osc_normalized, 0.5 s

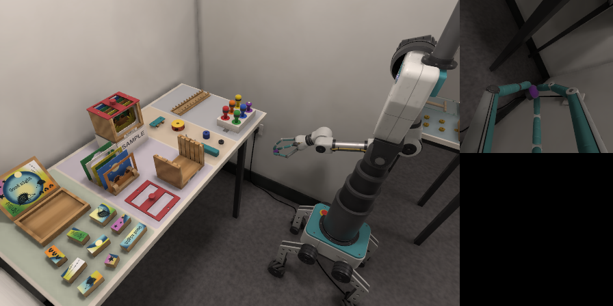R 463 -205 554, 77 9 -64, 41 -82 39, 21, tips 0 -21 201, 6 4 199, -19 13 200. Base. Camera 132 962 1595, 35 -65 -68, -86 -51 4

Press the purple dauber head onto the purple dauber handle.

[-0.007, -0.002, 0.263, 0.000, 0.000, 0.000, 0.93, 0.000, 0.000, 0.000, 0.000, 0.000, 0.000, 0.000, 0.000, 0.000, 0.000, 0.000, 0.000]
